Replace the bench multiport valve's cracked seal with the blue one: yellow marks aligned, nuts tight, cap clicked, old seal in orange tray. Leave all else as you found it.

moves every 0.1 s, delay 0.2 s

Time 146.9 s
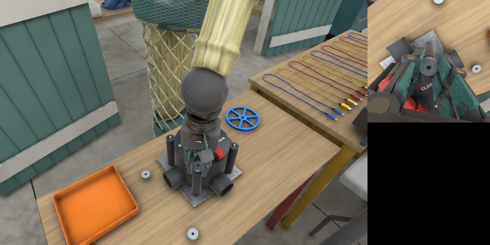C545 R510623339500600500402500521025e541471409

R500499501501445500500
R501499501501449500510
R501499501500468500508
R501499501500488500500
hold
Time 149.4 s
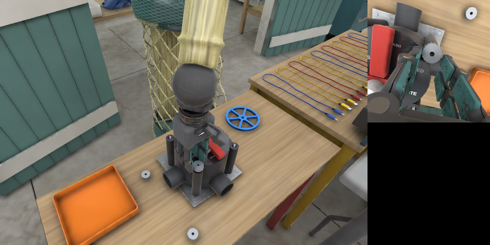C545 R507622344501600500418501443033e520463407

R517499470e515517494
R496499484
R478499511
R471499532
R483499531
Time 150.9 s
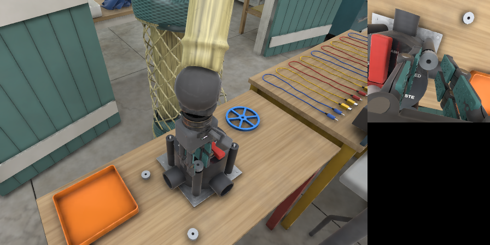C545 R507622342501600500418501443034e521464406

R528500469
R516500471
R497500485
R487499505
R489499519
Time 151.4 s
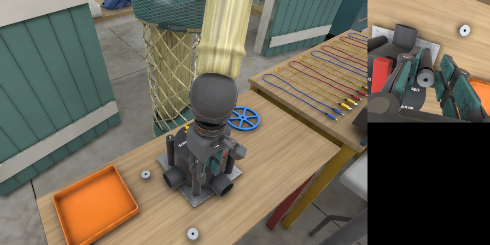C545 R513622334500600500418500443033e527467406

R493499516499499500483
hold
hold
hold
hold
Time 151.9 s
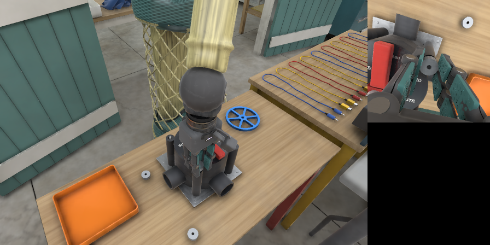C545 R510622339501600500418500442025e523465406

hold
R500500500500488500500e496500499
R500500500500467501500
R500499500500451501500
R499499501500446500500
R499499501500458500500
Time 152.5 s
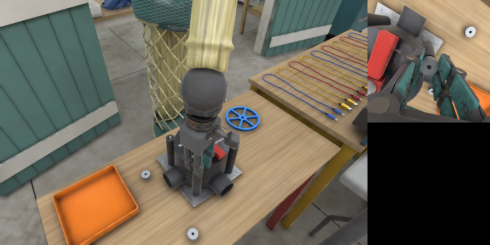C545 R510622339500600500441500419025e520464406

R500497501500480500500
R500496501
R500497501
hold
R500499500500500500500
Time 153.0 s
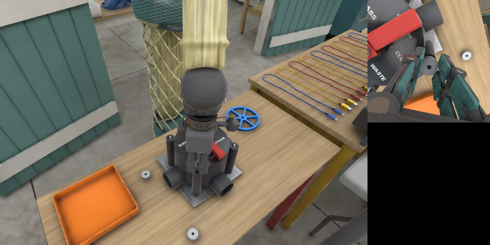C545 R510621339500600500486500401025e507462404

hold
R500495500500501500500
R499488499500502500500
R493485493500505500500
R484488483500509500500
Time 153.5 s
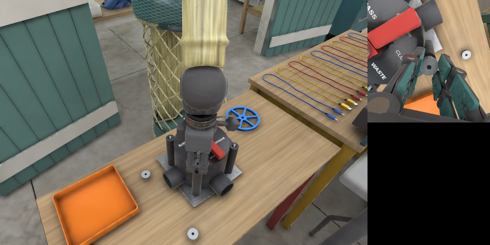C545 R510620339500600500485500401025e507461405

R479498477500513500500e497510492
R478511476500516500500e500519487
R481521479499517500500
R485525484499517500500
R489527489499517500500
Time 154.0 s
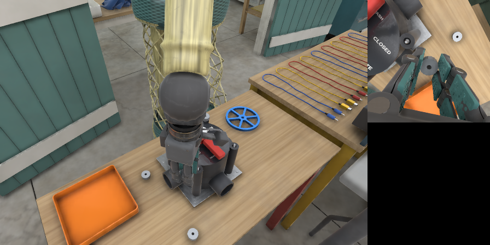C545 R500619329501600501464501407025e506464403

R492529492500517500500
R494531493500517500500
R495533494499517500500
R496536496499517500500
R498537498499517500500e509532487
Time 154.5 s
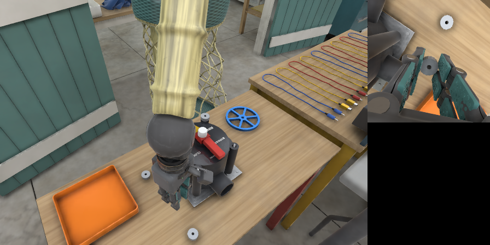C545 R495634323501600501439501421025e507479394

R499535500499514500500
R500529500499510500500
R499521500500506500500
R500514501
R501507501500500500520
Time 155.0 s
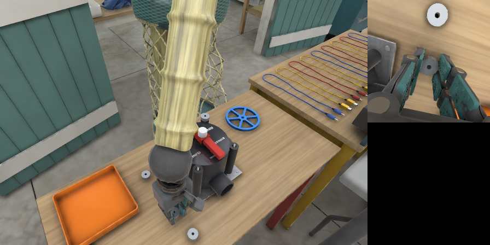C545 R494653322500600500420500441025e511495388

hold
hold
hold
hold
hold
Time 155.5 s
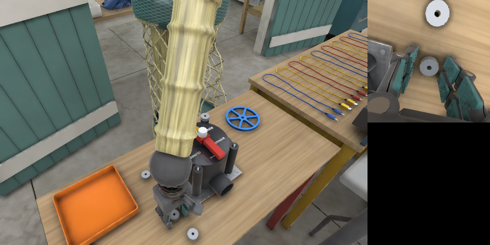C545 R494657322500600500418500442045e511499386

hold
R500490501499500500500
R500478501499501500500
R501463502499504500500
R503453504500507500500e511465516
R504448509500510500500e515462520
R506447514500511500500e517461523
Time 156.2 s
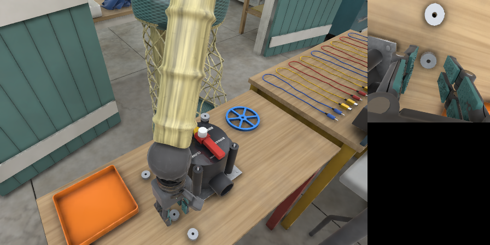C545 R494649322500600499417500444045e511491389

R508449520501512500500e518461526
R510453526501514501500
R511460532501515501500
R513466536501515500500
R516472542500515500500
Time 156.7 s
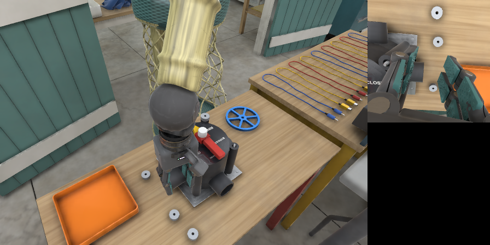C545 R497624329501600499408500461045e520469402

R518478547500515500500
R519485550501515500500e525477531
R519492550501515500500e525482529
R519499550501514500500e522486526
R519505550501513500500
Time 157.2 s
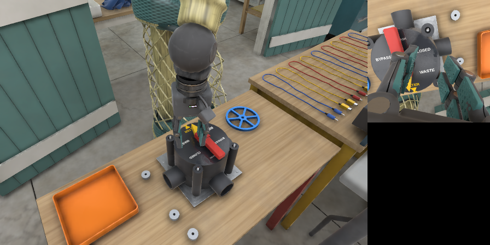C545 R506608353500600498400500491045e531452420

R519511549501512500500
R518517546501511500500
R513523535501509500500
R508527523501506499500
R504526511
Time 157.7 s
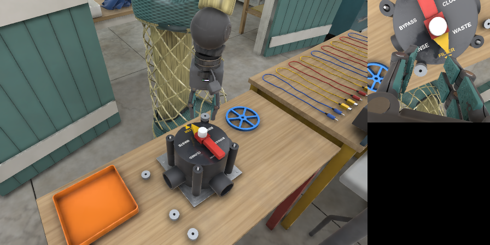C545 R516611380499600499401500515045e539447430

R501520504500501500500e494512484
R501510501
R501502501
hold
R499500500500500500472
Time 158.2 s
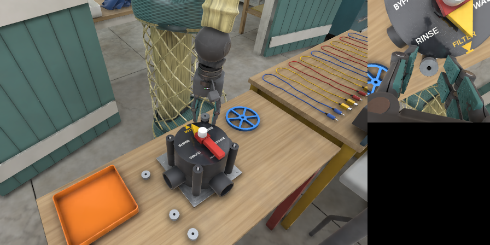C545 R518623386499600499402500521045e536451423

hold
hold
hold
hold
hold
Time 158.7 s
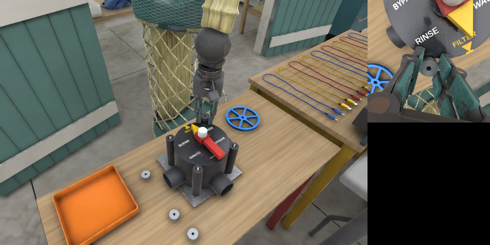C545 R518623386499600499402499521025e536452423

hold
hold
R501499500500477500500
R501499500500454500500
R500499500501445500500
R500499500501449500510
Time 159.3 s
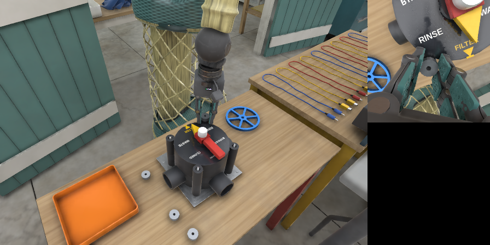C545 R518623386499600499400499498025e533451422

R501499500500468500508
R501499500500488499500
hold
hold
hold
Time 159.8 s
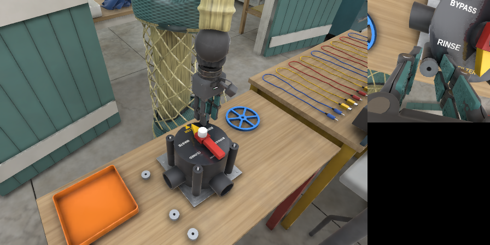C545 R518623386500600499418500442033e522449419

R511499495
R518499488500500501500e526505505
R508499486e518505502
R493499491e496502497
R476499511
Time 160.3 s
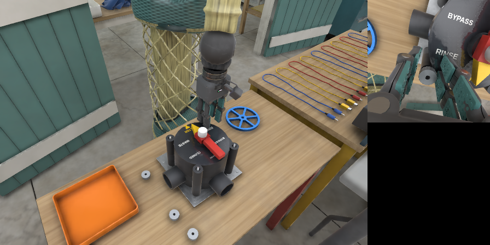C545 R521623383500600500418499443034e527450420

R471499531
R484499531500500500500
R504499516
R522500490
R529500469
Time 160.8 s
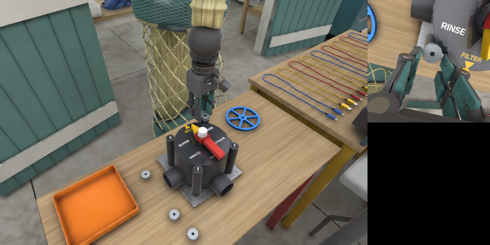C545 R514622390501600500418500442033e518448419

R517500470
R496499485
R478499511
R472499532
R484499531
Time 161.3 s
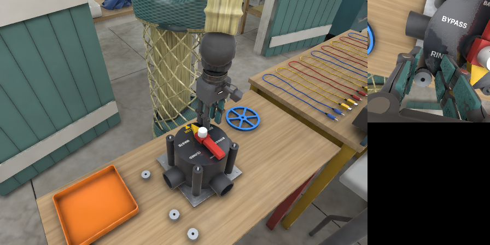C545 R520622381500600501418500443035e526451419

R504499516
R522499490e528504506
R529499469
R517499470
R496499485
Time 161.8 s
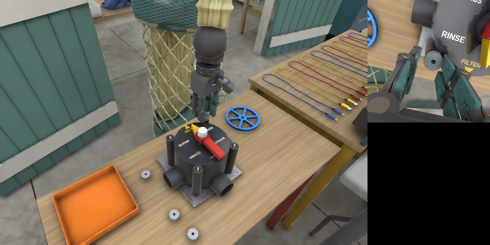C545 R519622386500600500418499443034e522448420

R478499511
R472500532
R484500530
R504499516
R522500490
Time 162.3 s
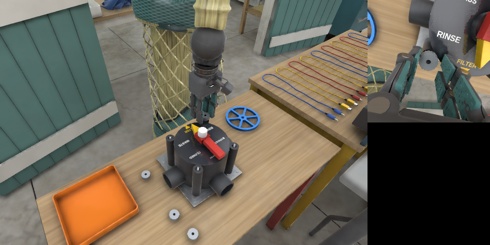C545 R516622387500600500418501443035e520448419

R529500470
R517499471
R495499485
R477499511
R472499531
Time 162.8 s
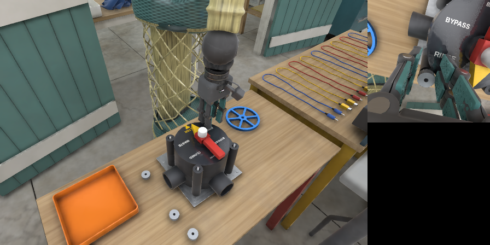C545 R521622381499600500418499443033e528450420

R485500530
R505500515
R523500489e531505507
R529499469e538511505
R516499472
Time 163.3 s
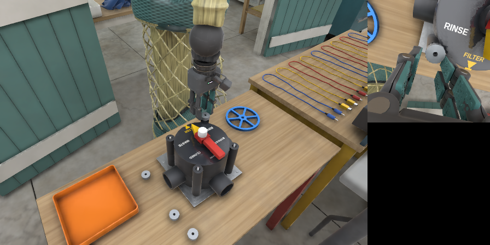C545 R515622391500600500418500443033e519447420

R496500485
R487500504
R490499518
R494499515499500500483
R499500507
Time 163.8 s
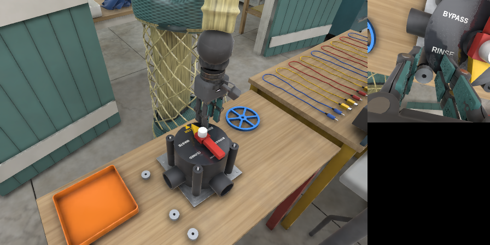C545 R519622383500600501418500443033e526450420

hold
hold
R500500501500487500500
R500500501500466501500
R500500500500451501500
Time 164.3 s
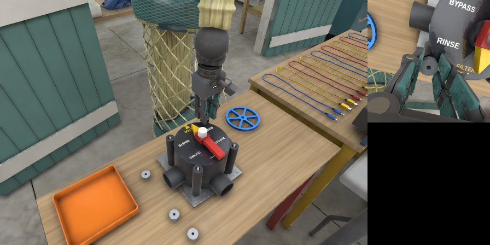C545 R518622386500600500419500441025e523449420

R500500500501446501500
R500499500500458500500
R500497501500480500500
R500496501500495500500
hold
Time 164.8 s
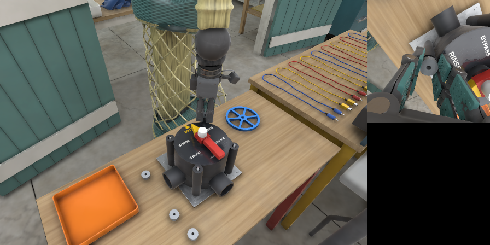C545 R518622386500600500482500402025e514448418

hold
hold
hold
hold
R501492503500501500500
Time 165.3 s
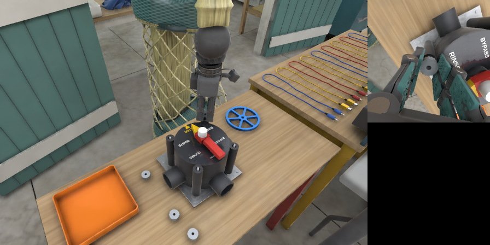C545 R518621386500600500486500401025e513447419

R502485507500503500500
R505485519500507500500
R508491531500511500500
R509502536500514500500
R509513535500516500500
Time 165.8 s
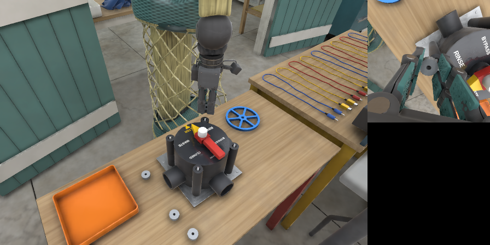C545 R519616389500600500481500402025e514443423

R507521530501517500500
R506526524501518500500
R505529519500518500500
R504532516500517499500
R503534512500517499500
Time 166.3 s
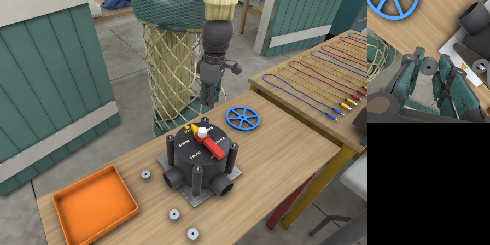C545 R523625407499600500449500414025e521447422

R502536509500517499500e491536466
R502539507500517500500e487541464
R502541506500516500500e484544465
R500535503500512500500e485539472
R500526501500508499500e489530480
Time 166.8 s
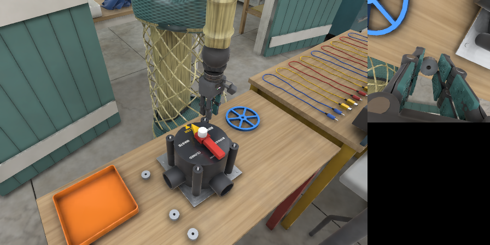C545 R525645413499600500425500434025e520465405

R500517501e493521487
R500511501499501500520e494514491
R501505501e496507495
Re498503498
hold
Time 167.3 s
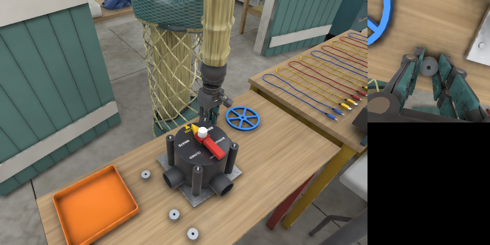C545 R525656413499600500418499442030e515480395

hold
hold
hold
hold
R500491500
R500480500500500499503
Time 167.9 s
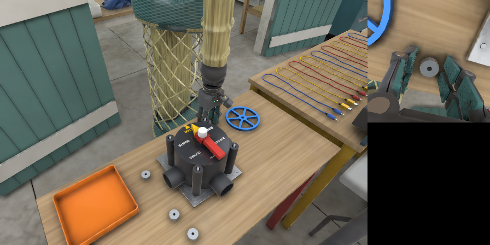C545 R525657413500600500418500442045e515481394

R500467500
R499457498500500500505
R499452493
R499451487500500500503
R497453481
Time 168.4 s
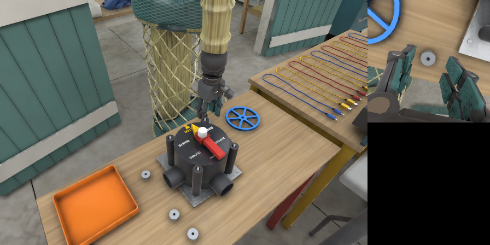C545 R524644413501600500418500442053e515467403

R495456475500500501504
R494461469
R493465465
R492470460
R491475456
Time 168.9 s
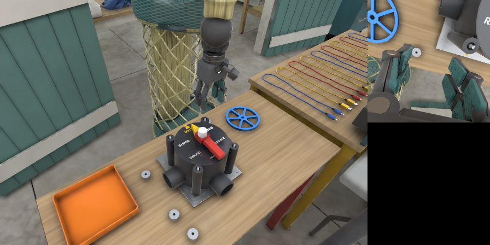C545 R522620401500600500418500442060e523444425

R490481454e508501502
R490486453500500500503e506506495
R490492454
R491498457
R493503467
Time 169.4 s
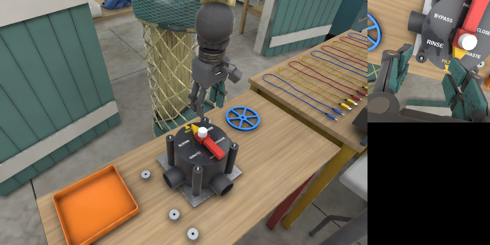C545 R518608380500600500418500442060e527441430

R495506479
R498504491
hold
hold
R501499501
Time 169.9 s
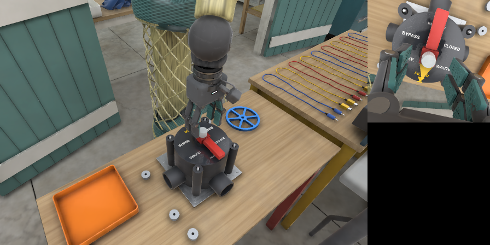C545 R514609362500600501418501442063e526447423

hold
R501500500
R501500500
hold
hold
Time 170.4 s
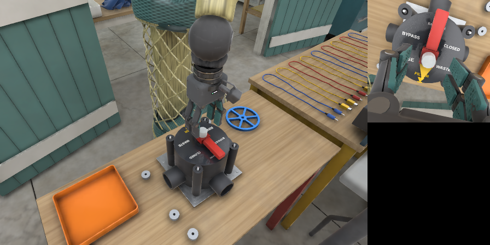C545 R514609362500600500418500442063e527447423

R500510501
R499521501500499501500
R499526500
R500525500
R501522501
R500517501
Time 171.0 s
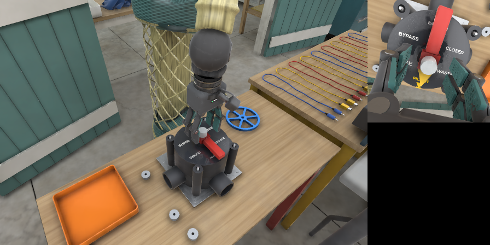C545 R514614362499600500419500442063e526452418

R500510501
hold
hold
R500499501499500499465
hold
